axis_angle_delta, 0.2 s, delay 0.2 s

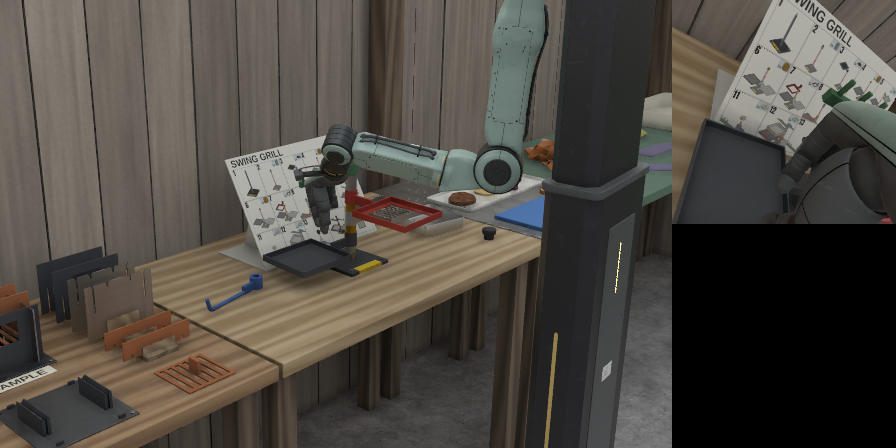R 513 83 164, -1 -9 -100, 84 -54 4, 11, tips 20 35 149, 21 77 150, 8 53 89, -13 49 79. Base. Camera -798 1686 887, 59 -74 -33, -78 -62 0

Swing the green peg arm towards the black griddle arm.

position: 1.5 1.7 -3.8; rotation: -0.30 0.09 0.95 16.5; gripper: 1.2; thumb: 0.0 0.0 0.0; index: 0.0 0.0 0.0; middle: 0.0 0.1 0.0; ring: 0.0 0.0 0.0
base: 0.0 0.0 0.0
